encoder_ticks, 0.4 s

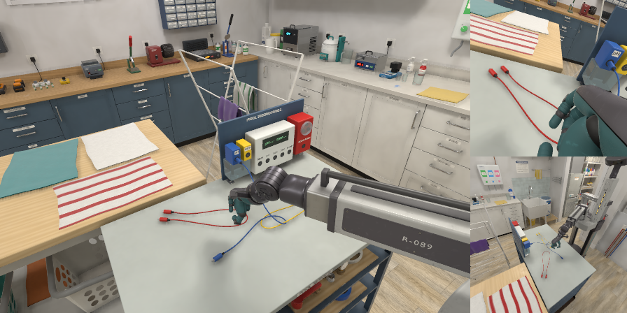R joints -25 85 35 -12 -47 51, 638 270 103, 6 34 -94, 97 -25 -3, 7, tips 17 29 104, 18 66 105, 7 36 87, -9 31 78, -18 33 70. Torso joints 710. Base. Camera 87 557 708, 74 -41 -53, -51 -86 -4
1768,3020,35,1917,1514,2630,7,17,29,104,18,66,105,7,36,87,-9,31,78,-18,33,70,710,0,0,2048

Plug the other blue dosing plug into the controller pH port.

1764,2949,38,2156,1605,2267,7,18,29,104,18,66,105,7,36,87,-9,31,78,-18,33,71,710,0,0,2048
